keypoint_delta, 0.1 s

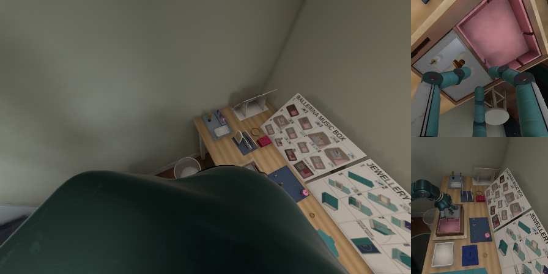R 234 745 115, 0 100 0, -65 0 -76, 36, tips 0 -25 152, 23 13 153, -23 13 152. Base. Camera 1607, 0 88 48, 100 0 0

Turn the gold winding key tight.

R494500508500500500500500500t500500500i501501500m500500500 B500500500
